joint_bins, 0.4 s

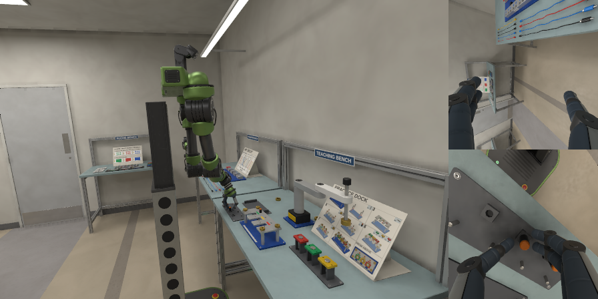R joints -68 24 50 -33 -90 -62, 314 207 856, -5 4 -100, -70 71 6, 27, tips 0 -23 145, 12 21 147, -12 21 146. L joints 88 -12 135 0 -108 0, 93 632 1133, 3 81 -58, -2 -58 -82, 126, tips 0 75 145, 12 -74 147, -12 -74 147. Torso joints 801. Base. Camera -92 -1285 1522, 25 96 -16, 96 -26 -6

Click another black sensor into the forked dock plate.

128 128 128 128 129 127 28 128 131 128 128 124 128 128 124 128 128 128 128 128 128 128 255 128 128 128 128 128 128 128 128 128 128 128 128 128
